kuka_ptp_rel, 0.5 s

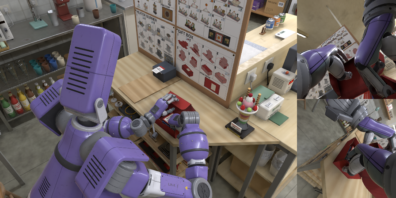R joints 71 31 -45 106 65 -74 -48, 508 -35 890, 35 -1 -94, -6 100 -3, 0, tips 16 37 123, 28 52 125, 6 52 124, -10 43 55. L joints 46 25 -52 116 -67 -55 82, 553 44 983, 93 -4 -37, -37 2 -93, 41, tips 15 -22 124, 21 -78 125, 1 -79 124, -12 -76 122. Torso joints 414. Base. Camera -83 -570 1800, 46 60 -66, 76 -65 -6

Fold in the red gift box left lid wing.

R: PTP_REL {A1 0.05, A2 -0.06, A3 0.00, A4 -0.16, A5 0.04, A6 0.00, A7 -0.09}
R: GRIP(0.0)
R: SET_index({index_x -0.5, index_y -2.9, index_z -2.8})
R: SET_middle({middle_x -0.3, middle_y 0.2, middle_z 0.1})
L: PTP_REL {A1 0.07, A2 0.02, A3 0.06, A4 -0.15, A5 0.07, A6 0.10, A7 0.09}
L: GRIP(22.5)
L: SET_index({index_x -0.2, index_y 8.1, index_z -0.1})
L: SET_middle({middle_x 2.9, middle_y 9.2, middle_z -0.1})
L: SET_ring({ring_x -0.4, ring_y 4.0, ring_z 0.2})
